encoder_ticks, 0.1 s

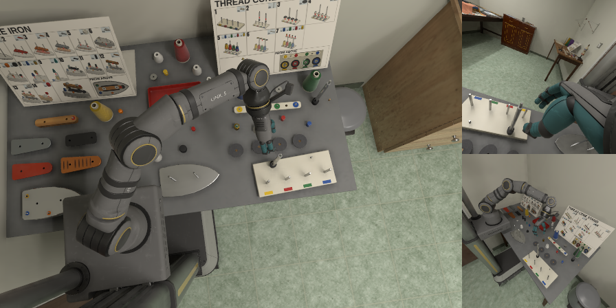R joints 34 49 -35 63 -14 88 144, 241 -461 250, -10 -36 -93, -96 28 0, 40, tips 12 13 104, 17 66 106, 4 65 105. Torso joints 596. Base. Camera 48 -312 1095, 19 -3 -98, -15 -99 0
2437,2602,1650,2767,1887,3051,3683,40,12,13,104,17,66,106,4,65,105,596,0,0,2048

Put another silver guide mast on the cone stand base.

2383,2579,1666,2830,1848,2955,3640,40,12,13,104,17,65,106,4,66,105,596,0,0,2048
